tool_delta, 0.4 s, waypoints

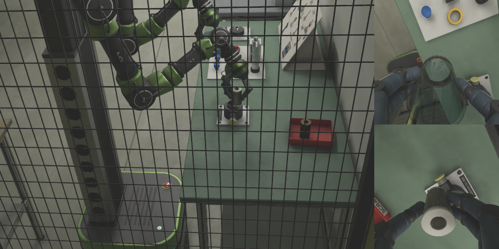R 118 1068 1513, 1 100 0, -82 1 57, 29, tips 0 -24 145, 12 22 146, -12 23 147. L 29 1005 1806, 0 100 0, 85 0 -52, 47, tips 0 34 144, 12 -31 146, -12 -30 146. Base. Camera 1222, -4 62 78, 100 6 0

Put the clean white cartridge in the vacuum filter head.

R452544516499500500485t500515495i500489497m500487496 L500500500500500500485t500466489i500529490m500528490 B500500500
